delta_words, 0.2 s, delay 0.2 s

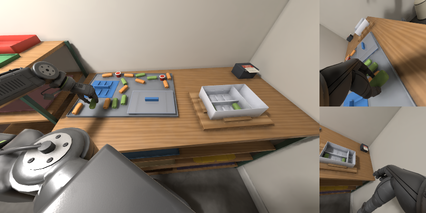R 454 84 42, 0 100 0, 54 0 84, 81, tips 13 -10 103, 18 89 104, 3 90 105, -11 90 102, -24 88 86. L -346 396 384, -7 99 11, -98 -5 -21, 13, tips 12 -21 105, 13 -57 106, 6 -36 57, -8 -34 51, -18 -33 46. Base. Head 33 48. Camera 474, 0 75 66, 100 0 0

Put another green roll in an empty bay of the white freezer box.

R right 1 L right 101 up 57 away 11 tipnear 3 cw 3 tipleft 6 close 13t502486497i502514496m500500497r500500498l500500498 B500500500
